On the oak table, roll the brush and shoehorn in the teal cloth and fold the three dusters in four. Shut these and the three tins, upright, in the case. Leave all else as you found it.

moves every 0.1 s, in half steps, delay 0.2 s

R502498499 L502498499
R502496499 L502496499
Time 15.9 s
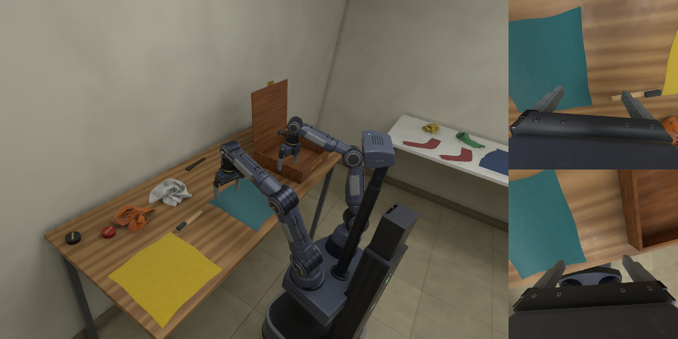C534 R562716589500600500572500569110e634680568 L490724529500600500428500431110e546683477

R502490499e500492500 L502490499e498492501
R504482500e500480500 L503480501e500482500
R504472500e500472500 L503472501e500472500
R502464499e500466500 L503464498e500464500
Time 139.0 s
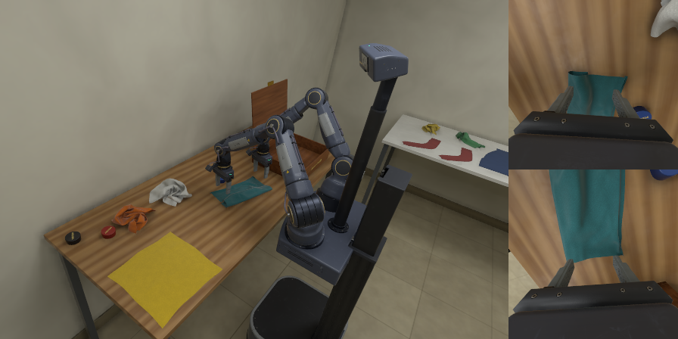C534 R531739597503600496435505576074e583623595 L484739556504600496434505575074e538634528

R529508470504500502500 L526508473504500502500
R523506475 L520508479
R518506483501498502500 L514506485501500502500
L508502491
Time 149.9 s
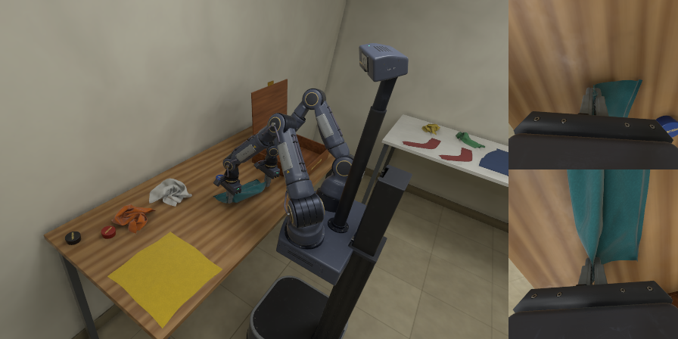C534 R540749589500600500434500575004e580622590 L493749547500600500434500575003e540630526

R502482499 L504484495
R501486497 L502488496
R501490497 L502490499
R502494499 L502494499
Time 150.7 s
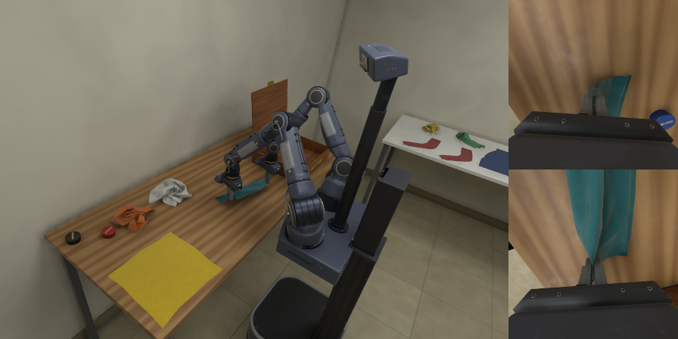C534 R540744589501600500434501575004e583620590 L493744547500600500434500575003e541628524

R502486496500496500500 L507486492501496502500
R502480496501494502500 L508480491500494500500e517490497
R503478498501494502500 L511476487500492500500
R503476498500494500500 L514476487500492500500
R502476496500492500500 L514476487500492500500
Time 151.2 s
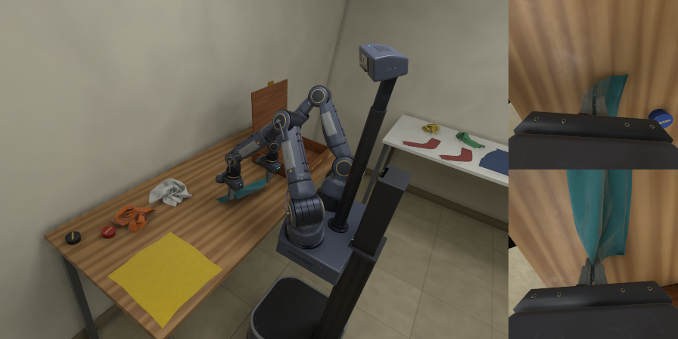C534 R540742588501600500432500573004e585619590 L494742546500600500432500573003e543626523

R501476497500492500500 L515476486500492500500
R501478497500492500500 L514476485500492500500
R501480497500492500500 L514480485500492500500
R501480497501492502500 L514480485500492500500
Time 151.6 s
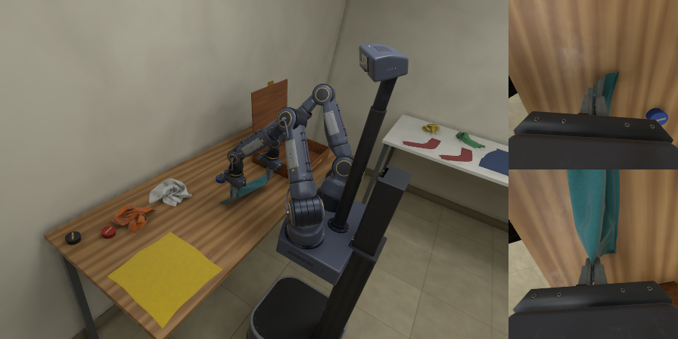C534 R541737588500600500428500569004e589617590 L497737543499600500427499569003e547622521

R501480497501492502500 L516480484500492500500
R500480496500490500500 L516480484500492500500
R500480496500490500500 L516482484500490500500
R500482496500490500500 L516484484500490500500
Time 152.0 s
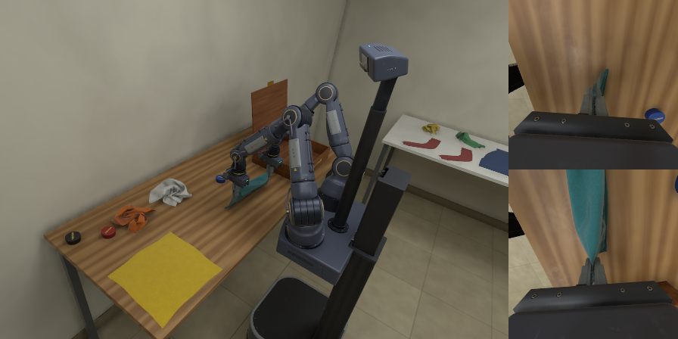C534 R541733588500600500424499565004e592615589 L500733540499600500424499564003e551619518

R500486496500492500500 L516484484500490500500e519492493
R498488497500492500500 L514486485500492500500
R499490498500494500500 L511490487499494498500
R501492497500496500500 L508494491499496498500
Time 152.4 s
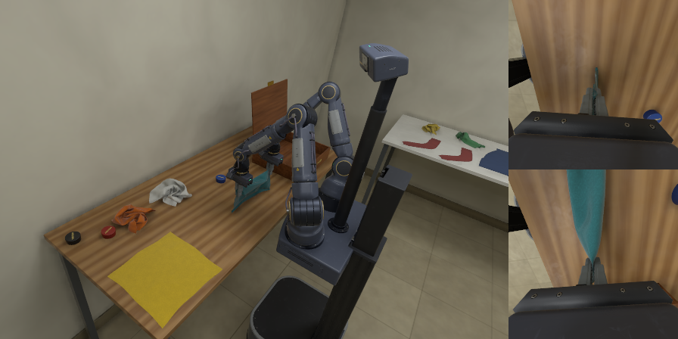C534 R540730587500600500419500559004e594614589 L503730537499600501419499559003e555616515

R501494497 L504496495500498500500
hold
hold
hold
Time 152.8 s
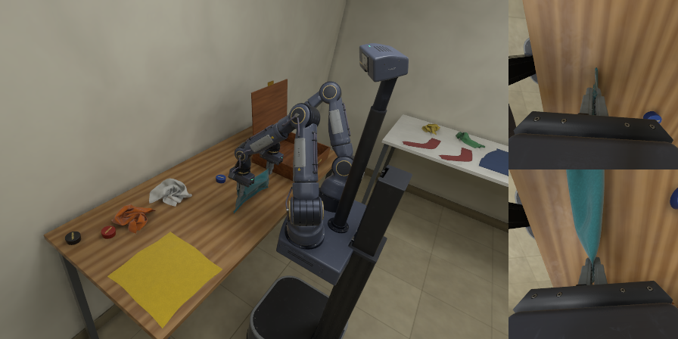C534 R540728587500600500418500557004e595614589 L505728535500600500417500556003e557615514

hold
hold
hold
hold
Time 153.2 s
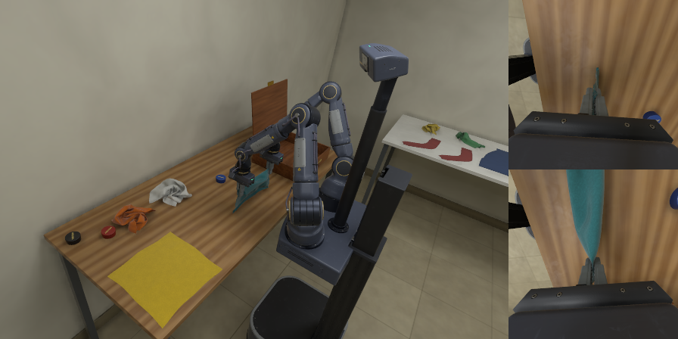C534 R540728587500600500418500557004e595614589 L505728536500600500417500556003e557615514

hold
hold
hold
hold
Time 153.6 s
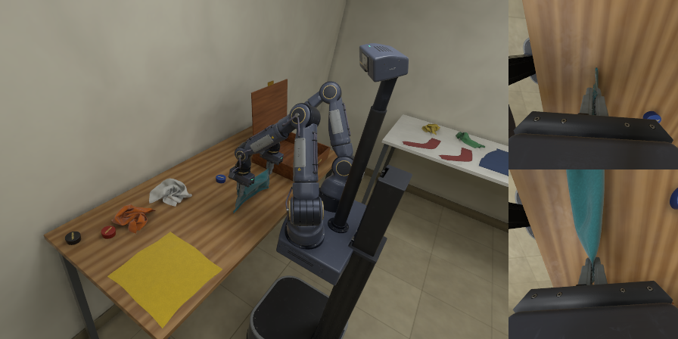C534 R540728587500600500418500557004e595614589 L505728536500600500417500556003e557615514

hold
hold
hold
R500504500 L499504498
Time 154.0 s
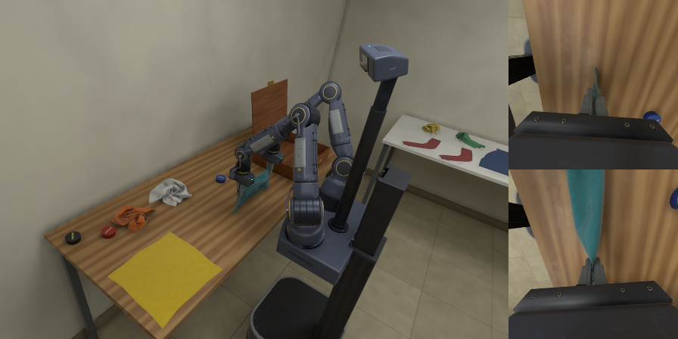C534 R540728587500600500418500557004e595614589 L505728536500600500417500556003e557615514

R497512502500498500500 L496510500
R491518505 L493516504
R490522506 L490520506
R490522506 L488522507
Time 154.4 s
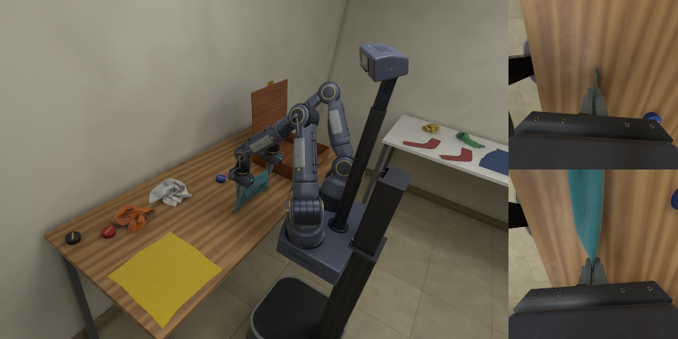C534 R539730588500600500417500556004e593615590 L504730536500600500417500556003e555616515

R488520507 L488522507
R488520507 L488520507
R486520508 L486518508
R484518509 L484518509
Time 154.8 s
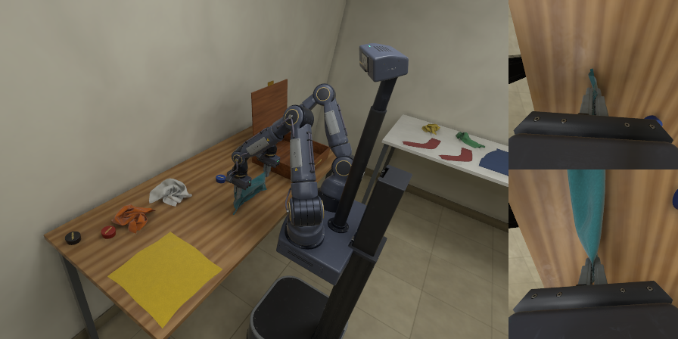C534 R536735590500600500417500556004e588618591 L501735538500600500417500556003e551619519

R484518509 L483518510e484522521
R483516510 L483518510
R484518512 L483518510
R484518512 L484518509
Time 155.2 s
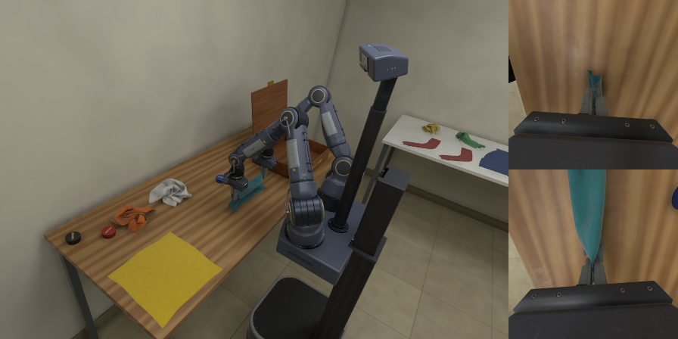C534 R533739592500600500417500556004e585621593 L498739540500600500417500556003e548622521

R484516509 L484516509
R483516507 L484516509
R484518509 L483518510
R484518509 L484518509
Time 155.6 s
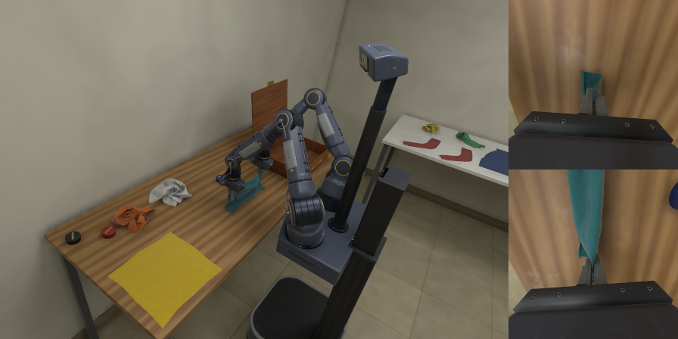C534 R529744595500600500417500556004e580626595 L493743543500600500417500556003e544627525

R486518508 L484518509
R486520508 L486520508
R486520508 L486520508
R486520508 L486520508
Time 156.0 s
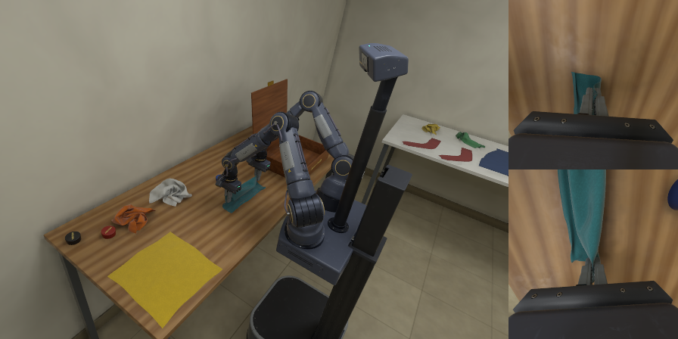C534 R526748597500600500417500556004e577629596 L490747545500600500417500556003e541630527

R486518508 L486520508
R488518507 L488518507
R488516507 L490516506e491524512
R491514505 L493512504
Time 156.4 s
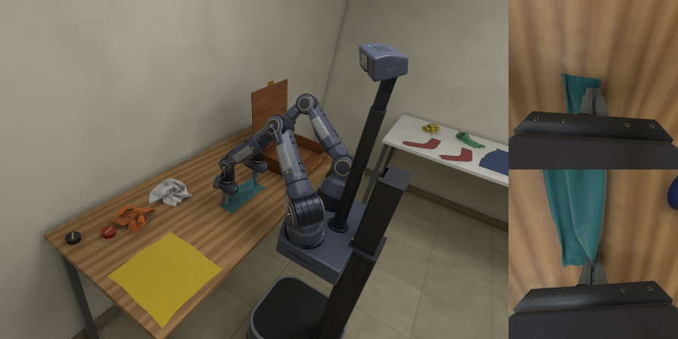C534 R523752599500600500417500556004e574633597 L487752547500600500417500556003e538635529

R495508503 L495508503
R497504499 L498504501
hold
hold
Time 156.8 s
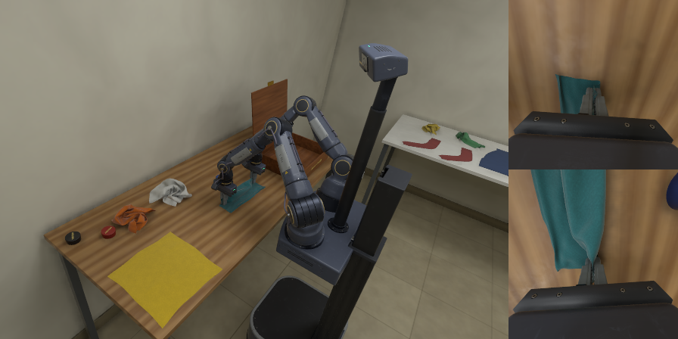C534 R521755600500600500417500556004e572636598 L486755548500600500417500556003e536638530

R502498499
hold
hold
hold
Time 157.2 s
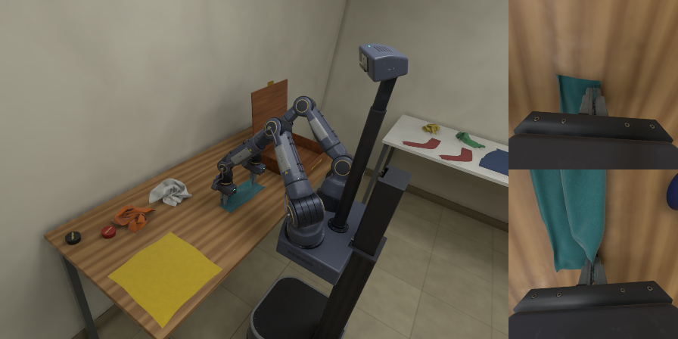C534 R521755600500600500417500556004e572636598 L486755548500600500417500556003e536638530

hold
hold
hold
hold
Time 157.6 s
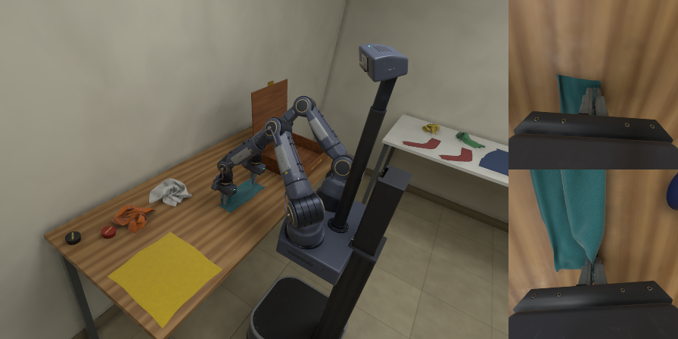C534 R521755600500600500417500556004e572636598 L486755548500600500417500556003e536638530

hold
hold
hold
hold
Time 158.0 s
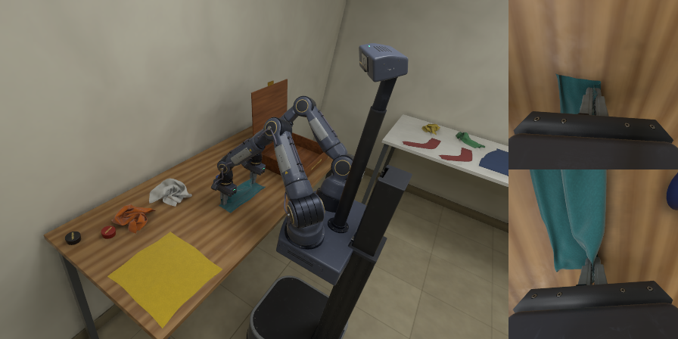C534 R521755600500600500417500556004e572636598 L486755548500600500417500556003e536638530

hold
hold
hold
hold
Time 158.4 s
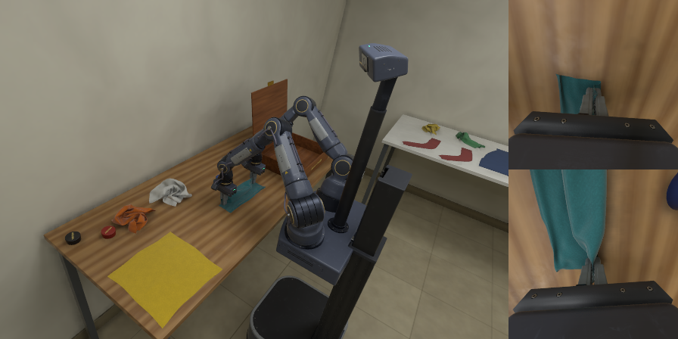C534 R521755600500600500417500556004e572636598 L486755548500600500417500556003e536638530

hold
hold
hold
hold
R502498499500500500524 L501500497500500500525
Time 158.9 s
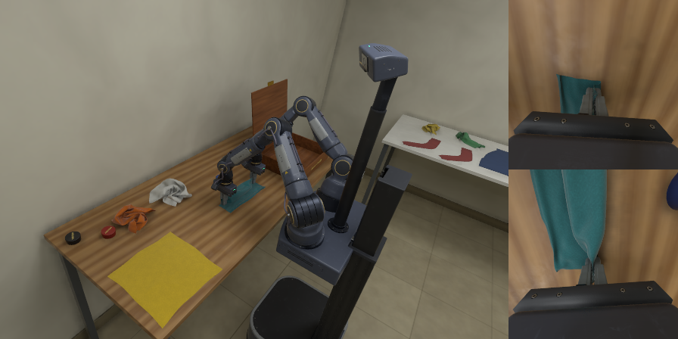C534 R521755600500600500417500556004e572636598 L486755548500600500417500556003e536638530

hold
hold
hold
hold
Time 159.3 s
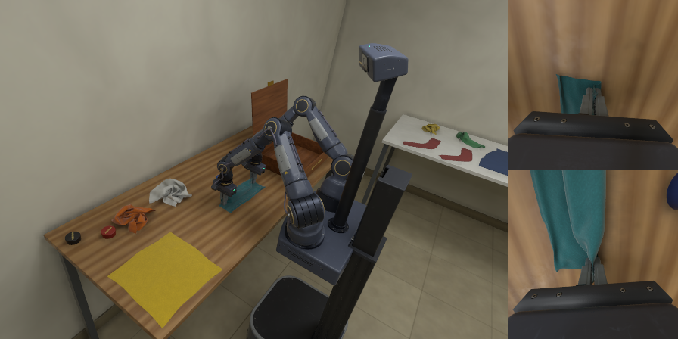C534 R521755600500600500417500556004e572636598 L486755548500600500417500556003e536638530

hold
hold
hold
hold
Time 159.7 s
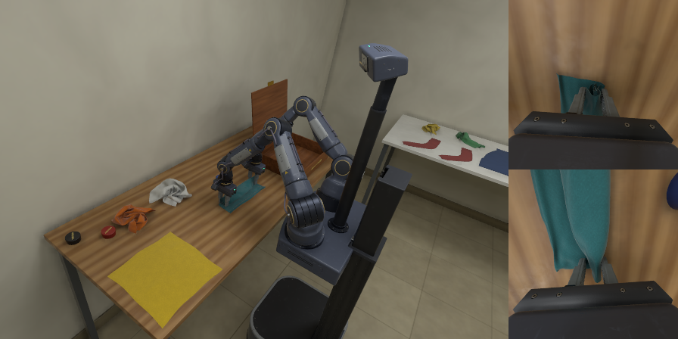C534 R521755600500600500417500556028e572636598 L486755548500600500417500556028e536638530

hold
hold
hold
R501486497 L500484500
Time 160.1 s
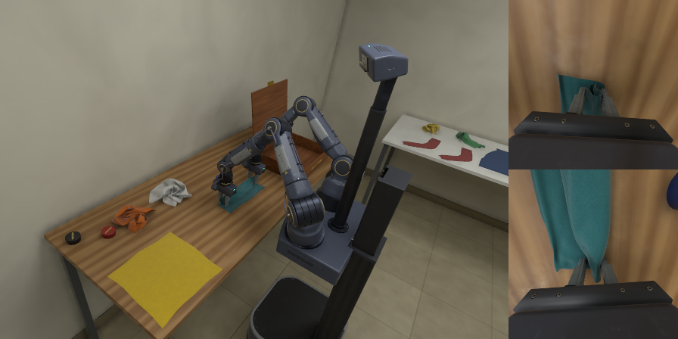C534 R521755600500600500417500556028e572636598 L486755548500600500417500556028e536638530

R502472499 L501470497
R503458498 L502460496
R503454498 L502456496
R502458496 L501458497
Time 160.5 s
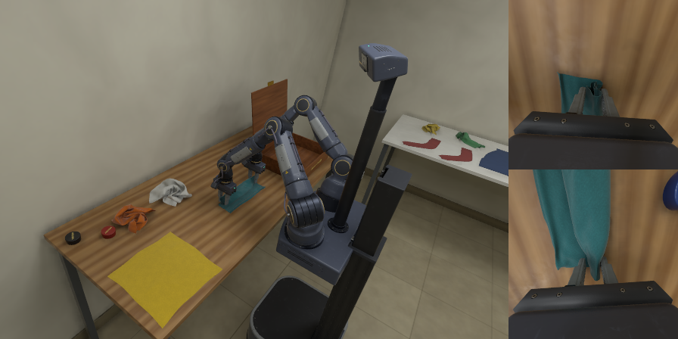C534 R521751600500600500417500556028e574633598 L486751548500600500417500556028e538635529

R504468495 L504468495
R511476491 L513478490
R520482483 L521482485e520486495
R530488476 L530488480
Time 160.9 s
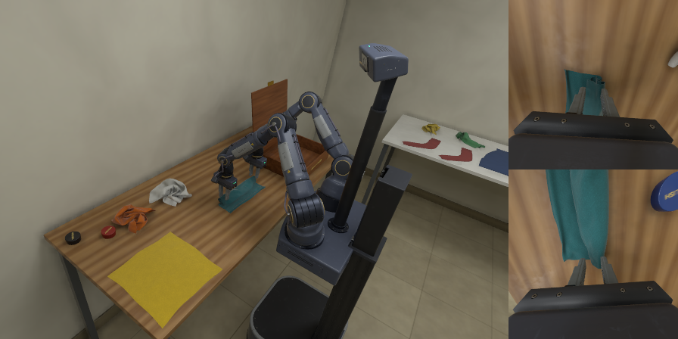C534 R521744600500600500417500556028e577630597 L486744548500600500417500556028e539631527

R535494473 L537494476
R533502474 L535502477
R530510476 L531510482
R525518479 L524518486
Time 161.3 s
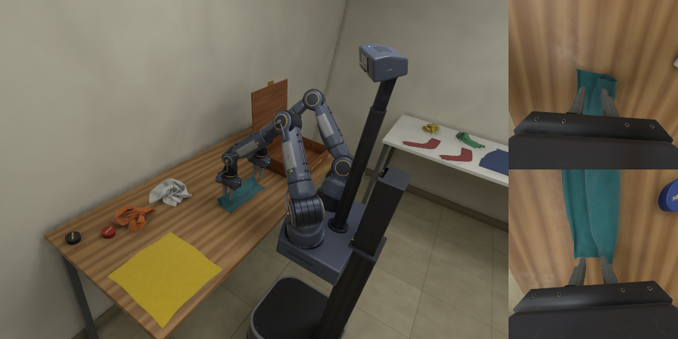C534 R527742596500600500417500556028e581626595 L491741544500600500417500556028e544627525

R521522481 L521522488
R515520486 L515520489
R512518489 L510516494
L506510494
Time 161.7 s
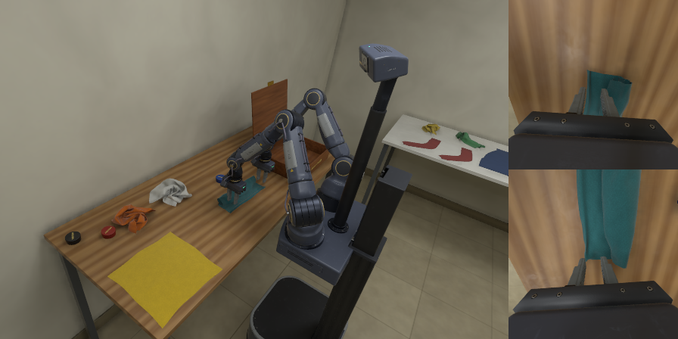C534 R532746591500600500417500556028e580625593 L497745541500600500417500556028e545627524

R502502496
hold
L502498499
R501500497500500500493 L502500499500500500493
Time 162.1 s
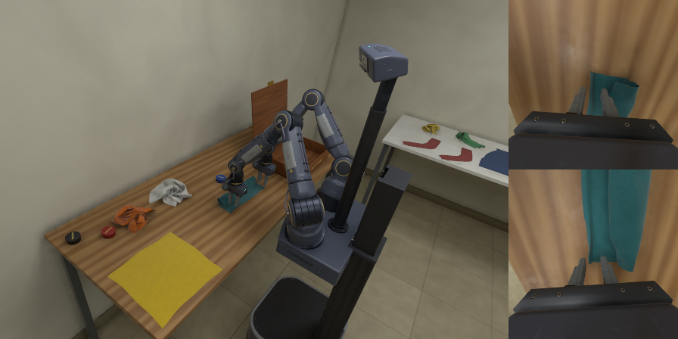C534 R533748590500600500417500556028e579625593 L498747540500600500417500556028e544627524

R502506496 L501506497
R502512496 L500514496
R502516496 L500518496
R502518496 L500518496
R502516496 L497516495e493514511
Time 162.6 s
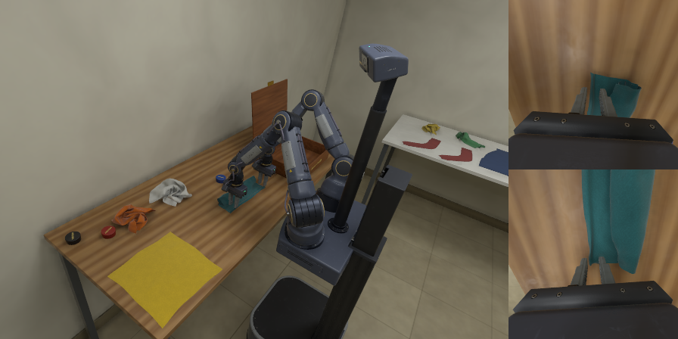C534 R534750590500600500417500556021e578626593 L498750540500600500417500556021e543628525

R502516496 L499516494
R502516496 L499516494
R502516496 L500516496
L501510497
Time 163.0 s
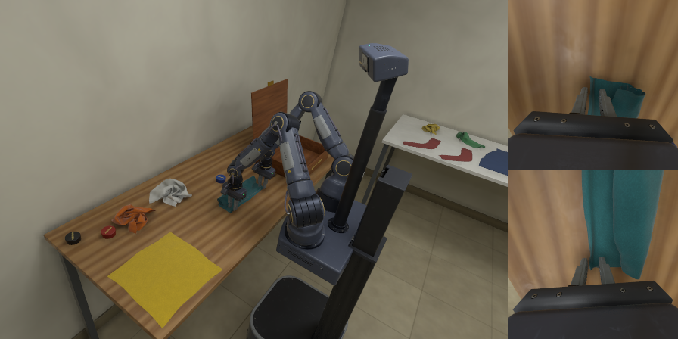C534 R534753589500600500417500556021e576628594 L498753539500600500417500556021e542630527

R501502497
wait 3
R502500499 L501500497
R502502499 L501502497
R502504499 L501504497
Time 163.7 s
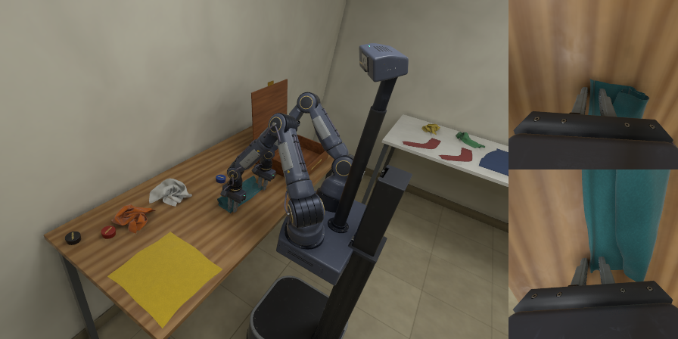C534 R534755589500600500417500556021e574629593 L497755539500600500417500556021e540632527

R501504497502502499496 L500504500500500500495
R499504498 L500504500
R500504500500500500494 L500504500500500500494
R500504500 L498504501
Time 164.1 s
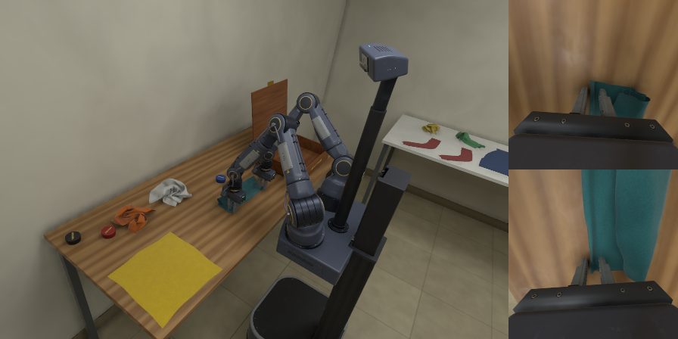C534 R534756589500600500418500557021e573630593 L497756539500600500417500556021e539632527

R500504500499500498495 L498504501499500498494
L499504498499500498495
R500502500500500500497 L499502498500500500497
L499504498500500500497
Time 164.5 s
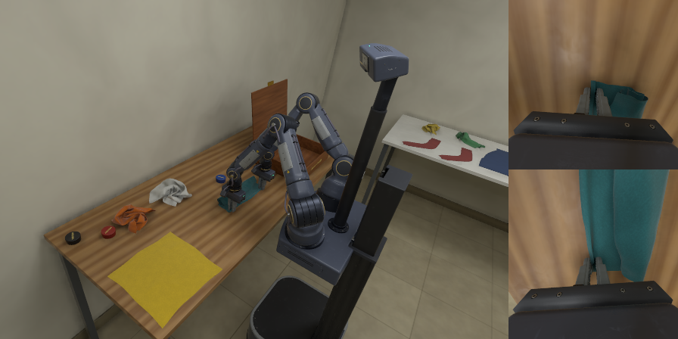C534 R533756589500600500418500557009e573630593 L497756539500600500417500556011e539632528

R500504500500500500497 L500502500500500500497
R498504501
L500504500500500500497
R500502500
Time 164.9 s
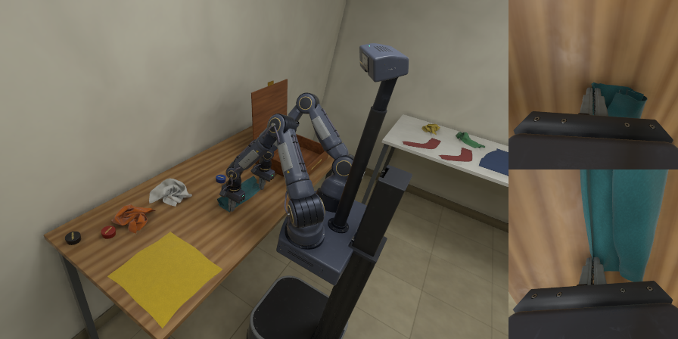C534 R533756589500600500418500557002e573630593 L496756540500600500417500556003e539633528

L500502500
R500504500500500500504 L500502500500500500504
hold
hold
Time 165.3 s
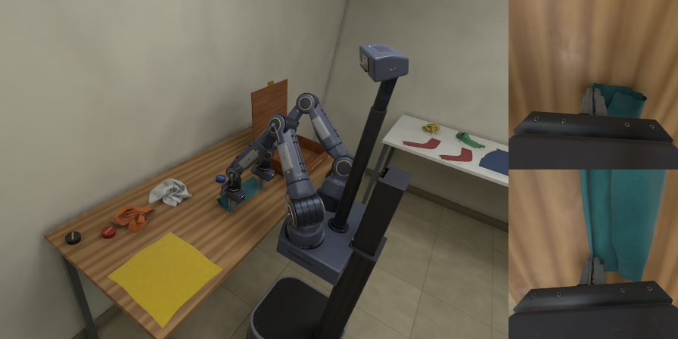C534 R533756590500600500418500557002e573630594 L496756540500600500417500556002e539633528

hold
hold
hold
hold
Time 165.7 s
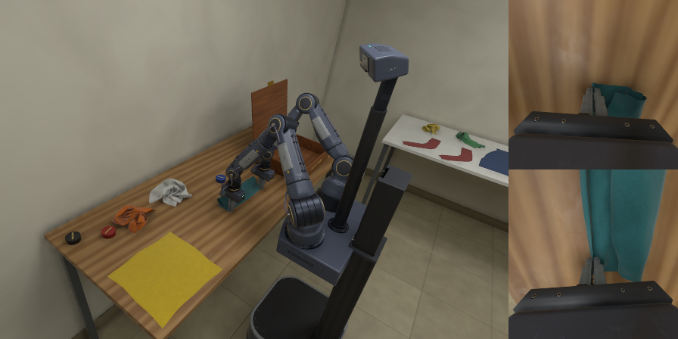C534 R533756590500600500418500557002e573630594 L496756540500600500417500556002e539633528

R497496502499500498500 L498494501499500498500
R491486505496500498500 L495486503498498497500
R488476507495500496500 L491478505499498494500
R485472511496500493500 L490472506498500492500
R483474510494498490500 L487472505495500491500
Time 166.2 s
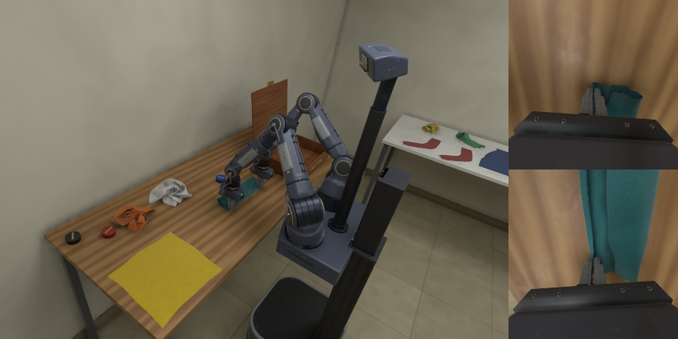C534 R531754591502600499418502557002e574631595 L495754540502600499417502556002e539633528

R483476510491500489500 L484476509492500491500
R484480509491500489500 L485482511491500489500
R483484507494500490500 L485486511493500488500
R483490507494500490500 L484490509493500488500
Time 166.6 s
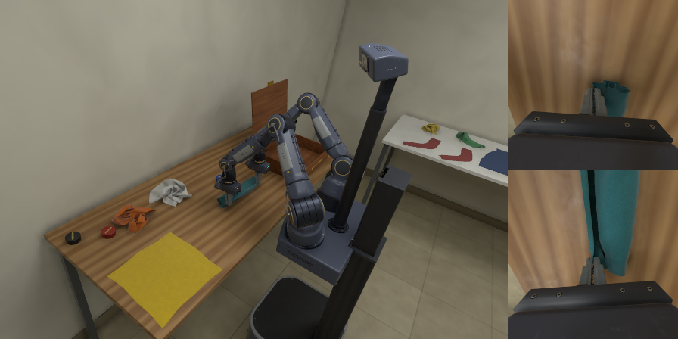C534 R528749593509599493418511556002e575632598 L492749543509599494418510556002e538633528

R485494506493500488500 L484494509493500488500
R486500508493500488500 L487498510493500488500
R485500506493500488500 L487500510493500488500
R487500505491500489500 L489500509493500488500
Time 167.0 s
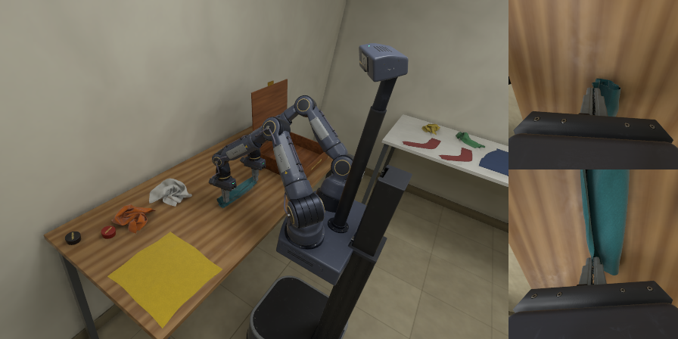C534 R524747595517598488419521555002e573636599 L489747545517598489419521555002e534637529

R487500505492500491500 L489500509494500490500
R487504505494500490500 L491504508494500490500e479540512
R489506504493500488500 L491506508491500489500e477544511
R490510503493500488500 L492510507491500489500e475544508
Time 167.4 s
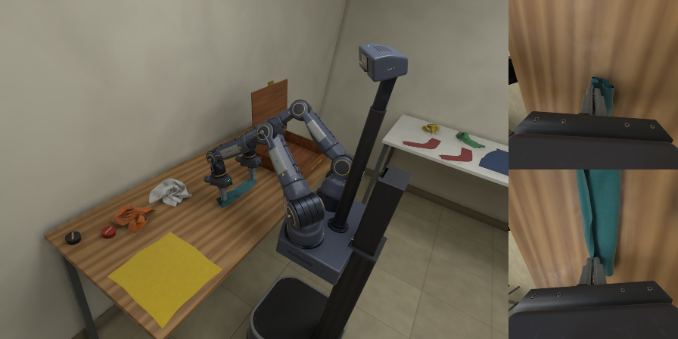C534 R521748597525595483421530554002e569642601 L486747547525595484421530554002e529643530

R492512502493500492500 L494512506495500491500
R496510500496500493500 L498512504498500492500
R498508501497500495500 L498508501497500495500
L500504500
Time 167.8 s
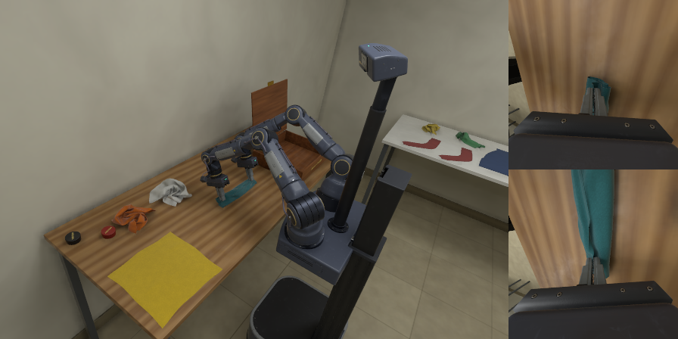C534 R519750598532592478424539552002e564650601 L484750549532592479424539552002e525651532

hold
R501498497
hold
hold
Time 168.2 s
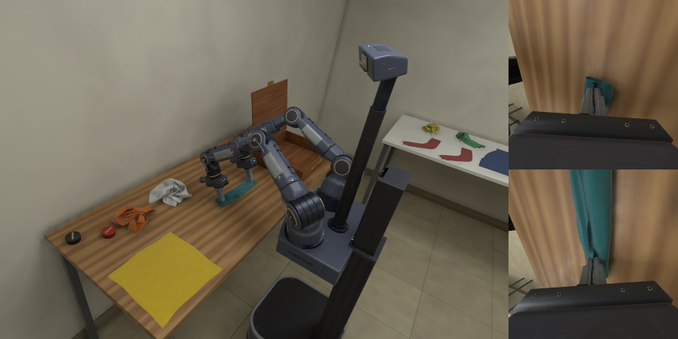C534 R518751598533591477424541551002e563652601 L484751549534591477424541551002e523654532

hold
R500500500 L497500499
R497502502 L497500502
R498504504 L497502502
R498504504 L497502502
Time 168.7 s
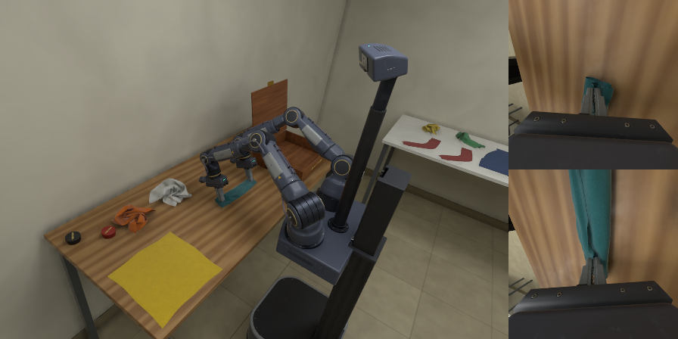C534 R518751598533591477424541551002e562653601 L483751550534591477424541551002e522655532

R498502504 L497500502
R497502502 L497500502
L497500499
R500500500 L499500498
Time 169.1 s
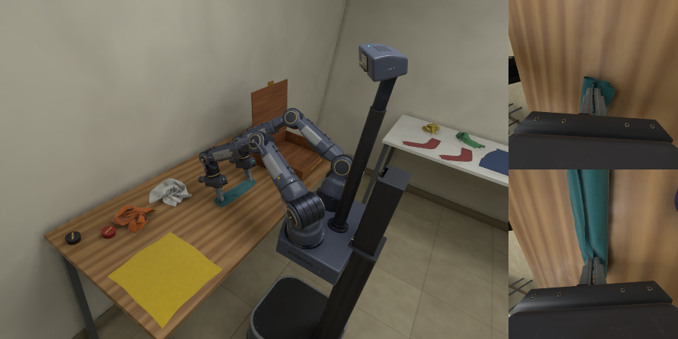C534 R517752599533591477424541551002e562654601 L483751551534591477424541551002e522656532

hold
hold
R501498497502500499520 L502500499500500500520
hold
L501498497
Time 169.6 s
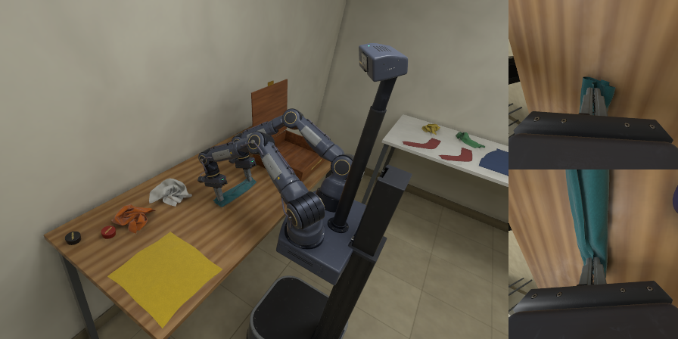C534 R517752600533591477424541551002e561655601 L482751551534591477424541551002e521656532

hold
hold
hold
hold
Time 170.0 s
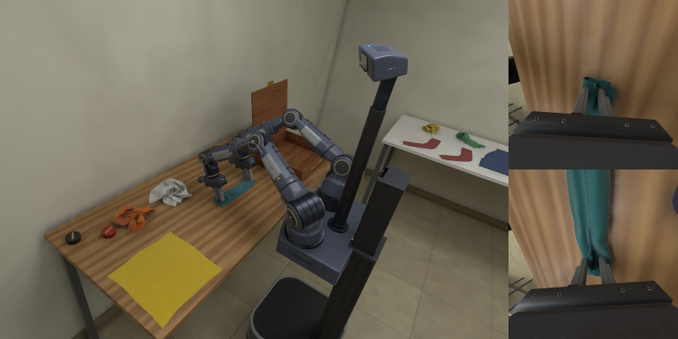C534 R517752599534591478425541552022e561655601 L482751551534591477424541551022e521656532

hold
R498492501502500503508 L498492501503500505508
R493482504505500509500 L493484504506502510500
R492474507509500516500 L492474507509502516500
R494472506511500519540 L492474507513500518540
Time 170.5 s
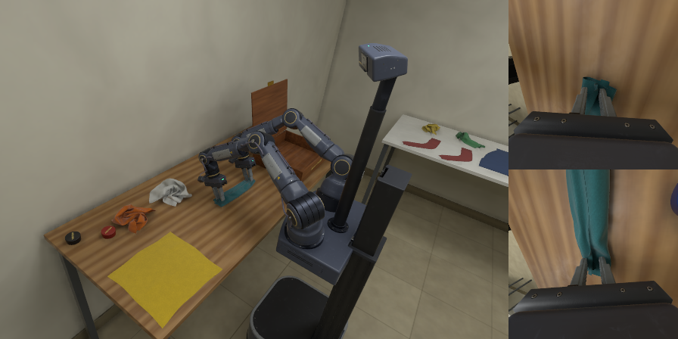C534 R516751600532592478424539552023e561654601 L481751551532592479423538552022e522656532

R496476505512500521500 L495476503514500520540
R499482503512500521500 L498482501514500520500
R506486499514500520500 L505488497512500521500
R513486495514500520500 L510490494512500521500e537464497
